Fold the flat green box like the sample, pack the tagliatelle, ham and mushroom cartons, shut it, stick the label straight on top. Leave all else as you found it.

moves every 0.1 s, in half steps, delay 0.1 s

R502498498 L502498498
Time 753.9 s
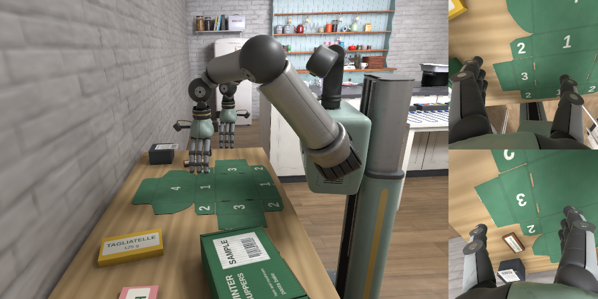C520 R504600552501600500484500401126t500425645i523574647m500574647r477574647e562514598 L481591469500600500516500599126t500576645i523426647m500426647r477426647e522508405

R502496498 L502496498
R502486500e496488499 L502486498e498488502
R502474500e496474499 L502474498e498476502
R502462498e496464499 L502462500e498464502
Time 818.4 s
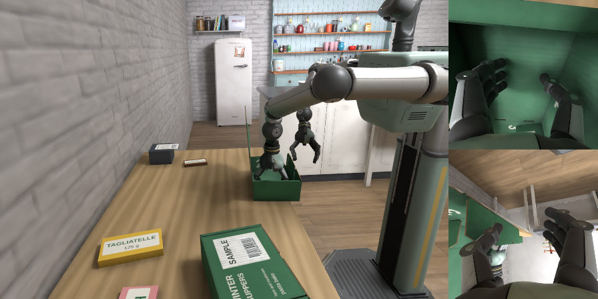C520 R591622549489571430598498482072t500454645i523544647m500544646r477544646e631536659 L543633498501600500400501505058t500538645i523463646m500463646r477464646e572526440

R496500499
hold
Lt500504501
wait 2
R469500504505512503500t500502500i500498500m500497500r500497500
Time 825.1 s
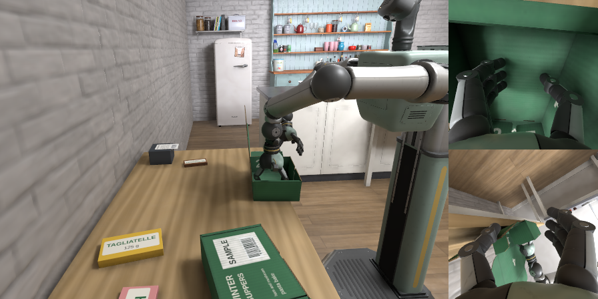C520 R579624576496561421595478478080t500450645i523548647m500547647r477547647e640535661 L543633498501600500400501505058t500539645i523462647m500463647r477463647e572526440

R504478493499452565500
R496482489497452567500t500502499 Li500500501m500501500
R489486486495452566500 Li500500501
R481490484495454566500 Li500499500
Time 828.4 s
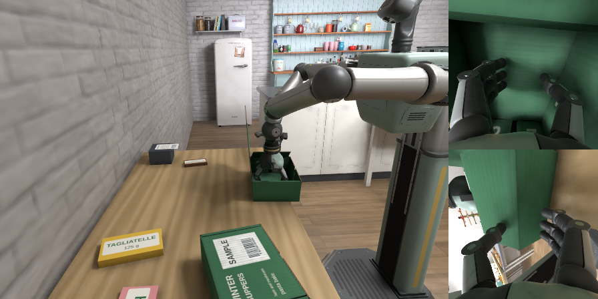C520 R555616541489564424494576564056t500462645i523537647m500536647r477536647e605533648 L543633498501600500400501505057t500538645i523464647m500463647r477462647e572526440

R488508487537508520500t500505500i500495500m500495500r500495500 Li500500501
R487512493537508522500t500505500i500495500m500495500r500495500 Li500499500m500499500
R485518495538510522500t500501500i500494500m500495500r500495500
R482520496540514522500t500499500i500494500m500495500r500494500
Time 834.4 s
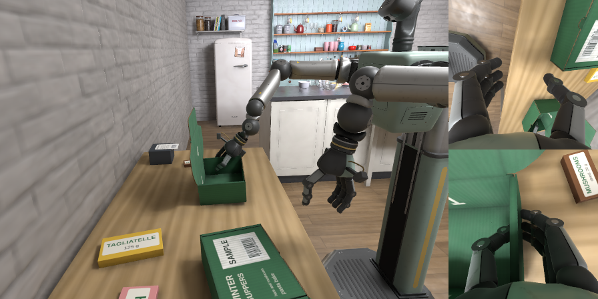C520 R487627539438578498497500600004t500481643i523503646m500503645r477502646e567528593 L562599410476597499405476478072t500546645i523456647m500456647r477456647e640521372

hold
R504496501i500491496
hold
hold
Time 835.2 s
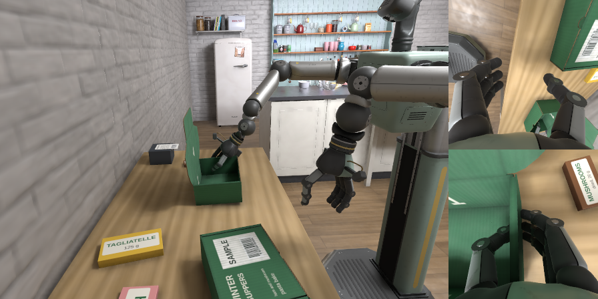C520 R486627539437578498497500600004t500481643i523503646m500503645r477502646e567528593 L562599411476597499405476478072t500546645i523456647m500456647r477456647e640521372

hold
hold
R500498498500502498500t500511496i500494498m500495498r500493497
R501498494501504496500t500502500i500499500m500499500r500499500
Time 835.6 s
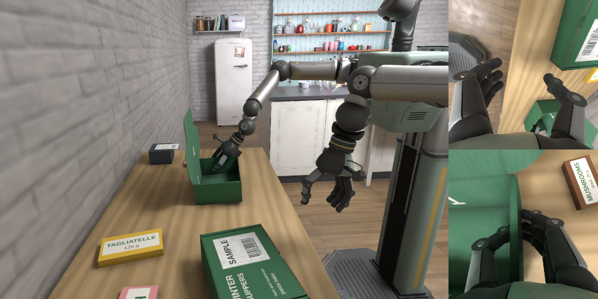C520 R486627539437578498497500600004t500481643i523503646m500503645r477502646e567528592 L562599411476597499405476478072t500546645i523456647m500456647r477456647e640521372

R504498493499504496500t500499500i500501500m500501500r500501500
R503498495499504496500
Rt500500499i500501499m500501499r500501499
R504494499501500494500t500499499
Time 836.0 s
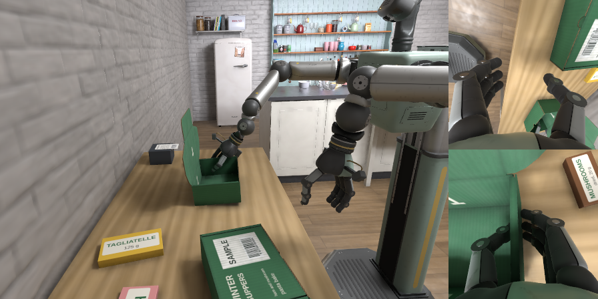C520 R486627537440580500500500600008t500479644i523504646m500504646r477504647e566528590 L562599411476597499405476478072t500546645i523456647m500456647r477456647e640521372

R516470501501500474500t500496500i500504500m500504500r500504500
R530444502499500453500t500491501i500510501m500510501r500511500
R534434503500500441500t500490501i500513500m500514501r500513500
R529438500500500439500t500494501i500513500m500513501r500513500
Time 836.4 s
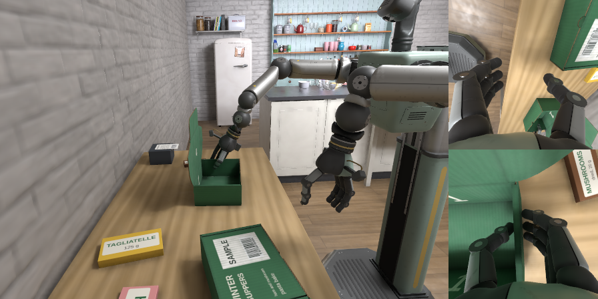C520 R491620537460592500499500600019t500474644i523510646m500510646r477510646e566522585 L562599411476597499405476478072t500546645i523456647m500456647r477456647e640521372

R521450486500500449500t500498501i500509500
R514470472499500463500t500501501
R511478467500500471500e512522360
R507480477t500503500e514520401
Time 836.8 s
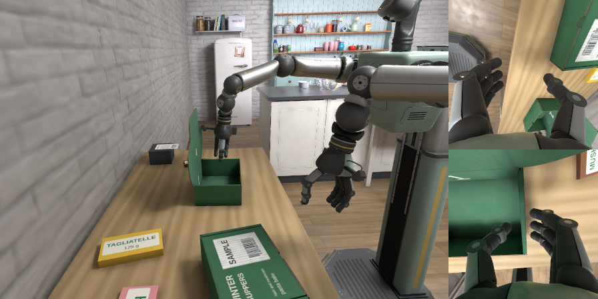C520 R495612533495600500500500600033t500470645i523521646m500521647r477520646e566522560 L562599411476597499405476478072t500546645i523456647m500456647r477456647e640521372

Rt500503500e509514457
Rt500503500
Rt500503500
Rt500503500
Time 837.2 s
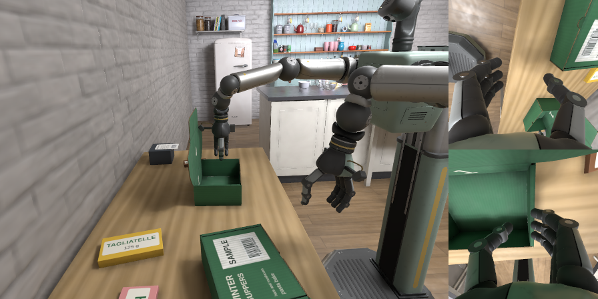C520 R495609531498600500499500600030t500473645i523521646m500521647r477521646e567524556 L562599411476597499405476478072t500546645i523456647m500456647r477456647e640521372

Rt500503500
R508498502
Rt500502500
R507498504
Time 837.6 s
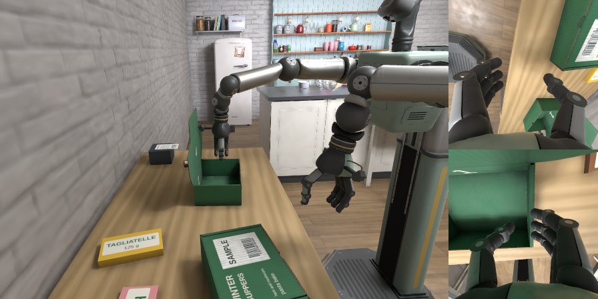C520 R495609531498600500499500600027t500476645i523521646m500521647r477521646e567523556 L562599411476597499405476478072t500546645i523456647m500456647r477456647e640521372

hold
R505498503
hold
R506500499498502500500
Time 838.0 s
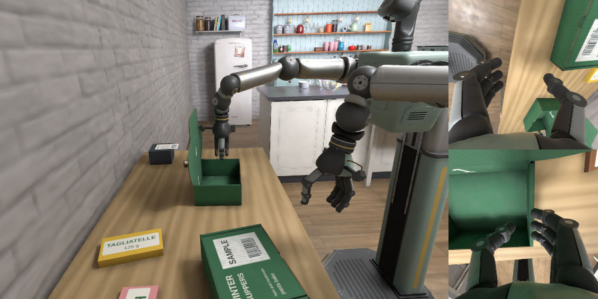C520 R495609531498600500499500600026t500477645i523521646m500521647r477521646e567523557 L562599411476597499405476478072t500546645i523456647m500456647r477456647e640521372

R510508492498504500500
R510516490500504500500
R509520496
R506522501
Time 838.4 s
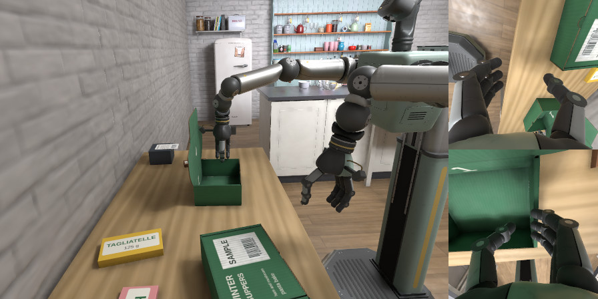C520 R496612529498600500502500600026t500477645i523521646m500521646r477520646e567525556 L562599411476597499405476478072t500546645i523456647m500456647r477456647e640521372

R505524503r500501501
R505530503m500502501
Rr500503502
hold
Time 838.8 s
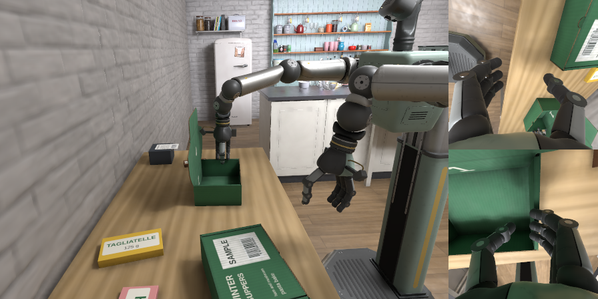C520 R496613529497600501502499600024t500477645i523519645m500518645r477517645e567526554 L562599411476597499405476478072t500546645i523456647m500456647r477456647e639521372

Ri500503502m500504502r500506503
Rm500505502r500507503
Ri500504502m500506502r500507503
R503510505m500503501r500505501
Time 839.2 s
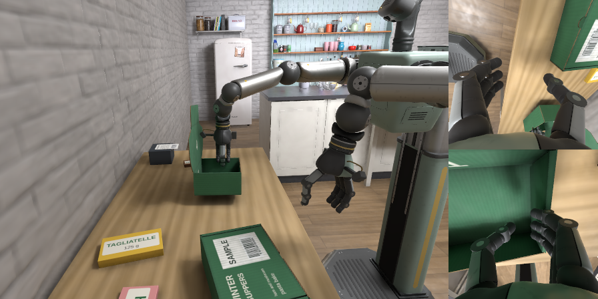C520 R496617529499600501502499600028t500477645i523522647m500522647r477522647e567528554 L562599411476597499405477478072t500546645i523456647m500456647r477456647e639521372

R505508503i500500499m500499500r500503501
R505508503i500499499
Rr500501500
Rr500499499
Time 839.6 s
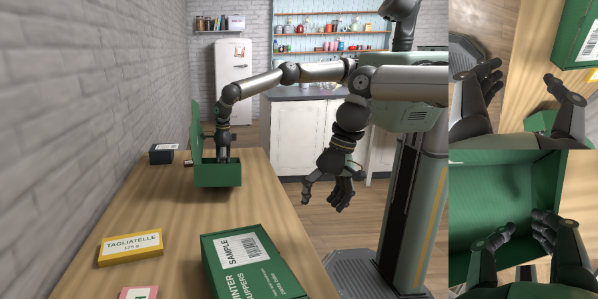C520 R496618529498600500502500600027t500477645i523521646m500522647r477524648e567528555 L562599411476597499405476478072t500546645i523456647m500456647r477456647e640521372

hold
Rr500499499
Rr500498499
R504496503
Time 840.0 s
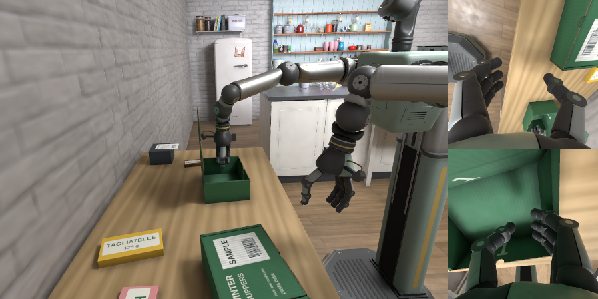C520 R496618529498600500502500600027t500477645i523521646m500522647r477523647e567528555 L562599411476597499405476478072t500546645i523456647m500456647r477456647e640521372

hold
Rr500499500
hold
hold
R507480497
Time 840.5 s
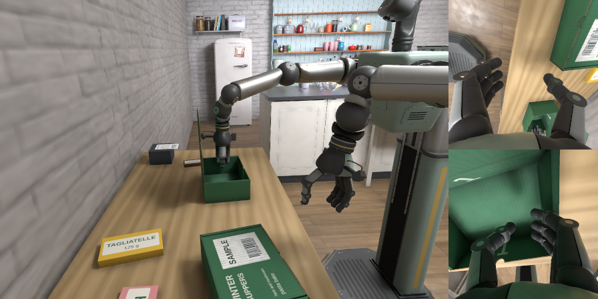C520 R496618529498600500502500600027t500477645i523521646m500522647r477521646e567528555 L562599411476597499405476478072t500546645i523456647m500456647r477456647e640521372

R507462493500498500500
R507456504500492500500
R506458522500484500500
R502472541500482500500
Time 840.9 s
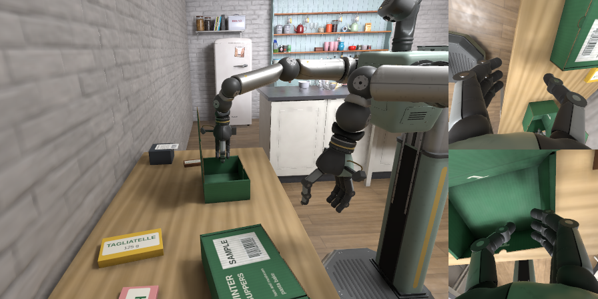C520 R496609530498600500495500600027t500477645i523521646m500522647r477521646e567522558 L562599411476597499405476478072t500546645i523456647m500456647r477456647e640521372

R500488549500484500500
R501498535500490500500
hold
hold
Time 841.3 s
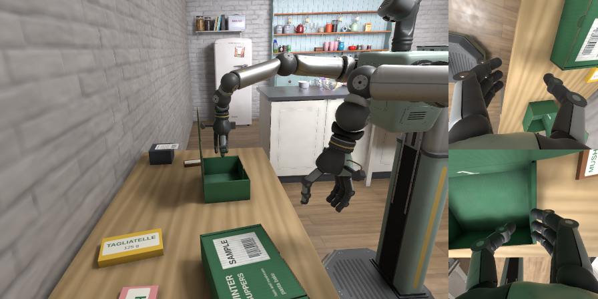C520 R496608537498600500487500599027t500477645i523521646m500522647r477521646e566519564 L562599411476597499405476478072t500546645i523456647m500456647r477456647e640521372

hold
hold
hold
hold
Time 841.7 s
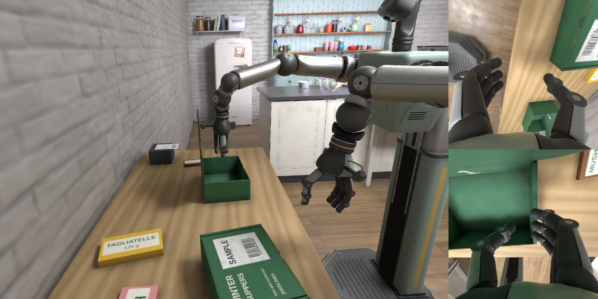C520 R496608536498600500487500599027t500477645i523521646m500522647r477521646e566519564 L562599411476597499405476478072t500546645i523456647m500456647r477456647e640521372

R503500505
hold
R504498503
hold
hold
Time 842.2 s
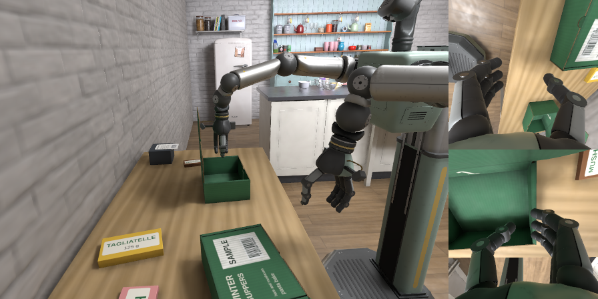C520 R496608536498600500487500599027t500477645i523521646m500522647r477521646e566519564 L562599411476597499405476478072t500546645i523456647m500456647r477456647e640521372

R506494509499526506500t500496500i500504500m500503499r500504500
R509488514498552512500t500493500i500508500m500507499r500507500
R509482516495560513500t500490500i500510500m500510500r500510500
R512482521495560513500t500488500i500512500m500512500r500512500
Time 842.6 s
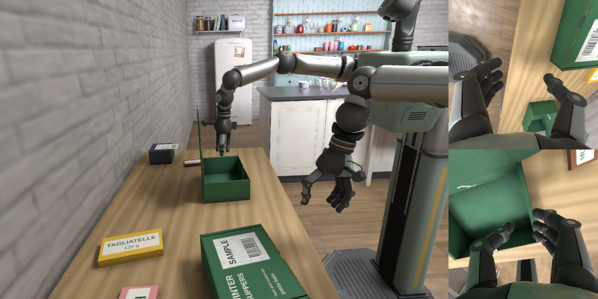C520 R496606538491600500518501598038t500472645i523527646m500527646r477527647e566517574 L562599411476597499405476478072t500546645i523456647m500456647r477456647e640521372

R532488543494554511500t500487500i500512500m500512500r500512500
R554490568493548507500t500489500i500510500m500511500r500511500e520476616
R565490584491544502500t500492500i500507500m500507500r500507500e530478618
R569492585489542502500e535494613
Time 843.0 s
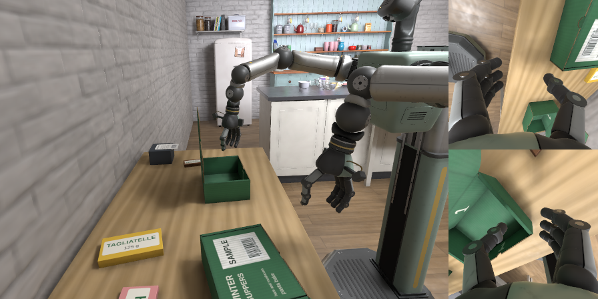C520 R506604551485599500553508584062t500460645i523539646m500540646r477539647e570513598 L562599411476597499405476478072t500546645i523456647m500456647r477456647e640521372

R567494583491542502500e542492604
R567492583491544502500e550488598
R566492580489544502500e555494592
R566494580489542502500
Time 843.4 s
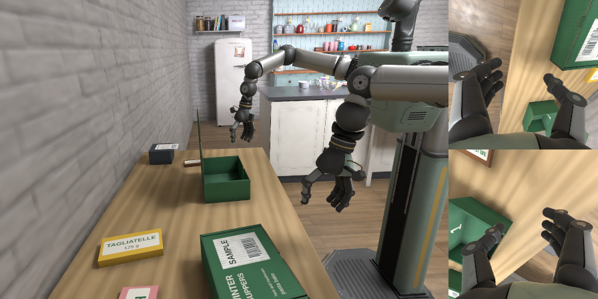C520 R520602569482598498578515561065t500458645i523541646m500541646r477541647e582511622 L562599411476597499405476478072t500546645i523456647m500456647r477456647e640521372

R565494582491542502500
R565492582491542502500
R567492583491544502500
R567492583491544502500
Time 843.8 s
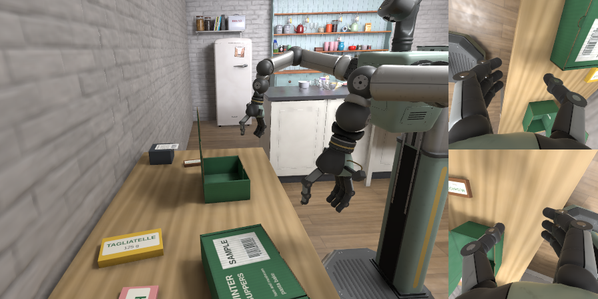C520 R536601589479598498594521528065t500458645i523541646m500541646r477541647e598514641 L562599411476597499405476478072t500546645i523456647m500456647r477456647e640521372

R567492583491544502500
R567492583491542502500
R566492580491542502500
R560494575491540502500
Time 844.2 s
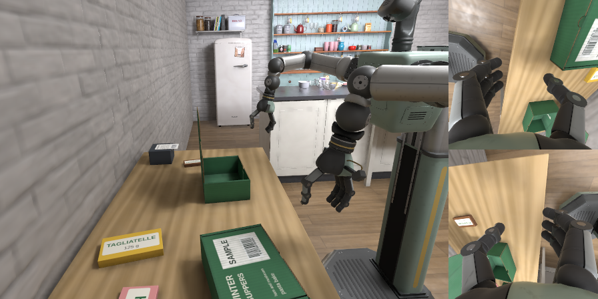C520 R550599607476597498597524494065t500458645i523541646m500541646r477541647e619521655 L562598411476597499405476478072t500546645i523456647m500456647r477456647e640521372

R538496544496524501500
R513498515
hold
R500498498500500498500
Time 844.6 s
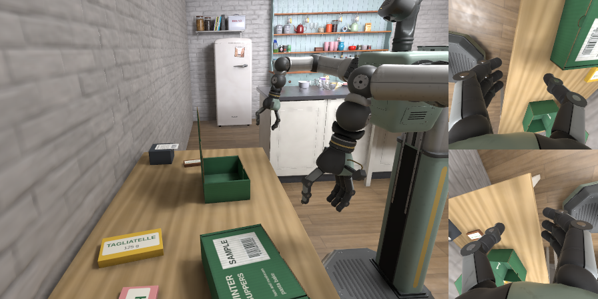C520 R553599611476597499596524487065t500458645i523541646m500541646r477541647e627524658 L562599411476597499405477478072t500546645i523456647m500456647r477456647e639521372

R502498498
hold
B505504497
B513511492
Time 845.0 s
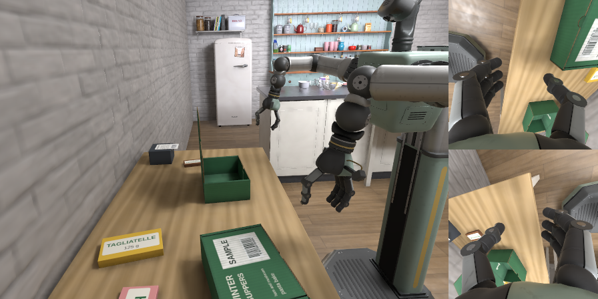C520 R553599611476597499596524487065t500458645i523541646m500541646r477541647e626524657 L562598411476597499405476479072t500546645i523456647m500456647r477456647e638521372

B523518487
B532525483
B540530479
B545534475
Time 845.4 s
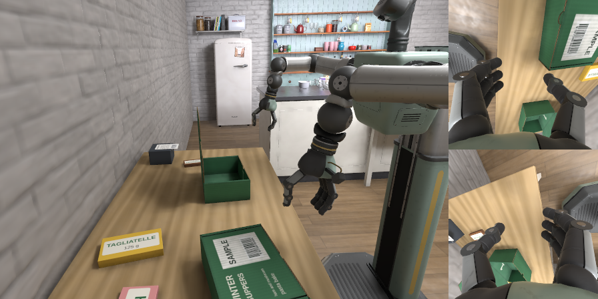C520 R545599606476597500595524482065t500458645i523541646m500541646r477541647e620524648 L543599406476597500404476483072t500546645i523456647m500456647r477456647e618521363

R502498500 B549537473
B550538472
B550538472
B547536473
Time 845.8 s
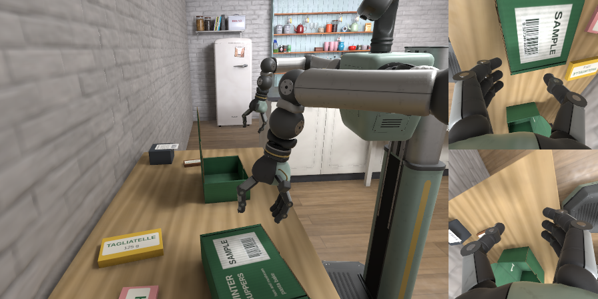C520 R530599598476597502593524473065t500458645i523541646m500541646r477541647e610524635 L509599399476597502403477493072t500546645i523456647m500456647r477456647e584521351

B544534475
B538529479
B531524482
B522517487
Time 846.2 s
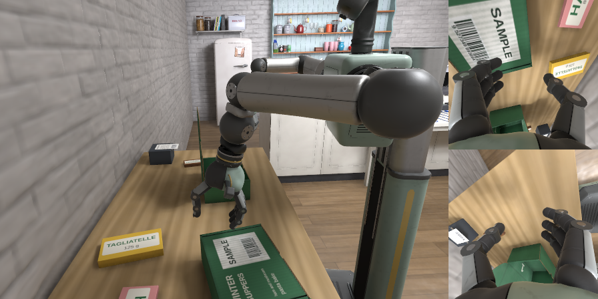C520 R520599594476597504592523468065t500458645i523541646m500541646r477541647e602524625 L488599397477597504403477498072t500546645i523456647m500456647r477456647e557521343

B514511492
hold
hold
hold
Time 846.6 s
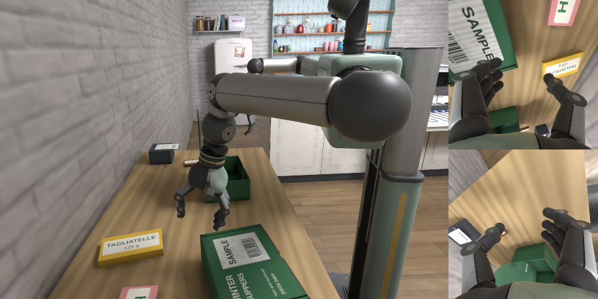C520 R519599594476597504591524466065t500458645i523541646m500541646r477541647e601524623 L484598397476597504403476500072t500546645i523456647m500456647r477456647e551521342

hold
hold
hold
hold
